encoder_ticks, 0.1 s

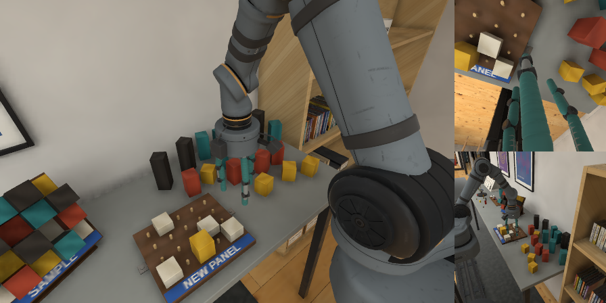R joints -66 74 28 120 -9 37 -84, 439 100 111, 0 0 -100, 92 -40 0, 72. Torso joints 832. Base. Camera 89 398 557, 65 -49 -57, -63 -77 -5
1293,2893,2368,3413,1940,2468,1092,72,832,0,0,2048

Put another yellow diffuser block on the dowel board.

1348,2930,2390,3381,1937,2480,906,72,833,0,0,2048
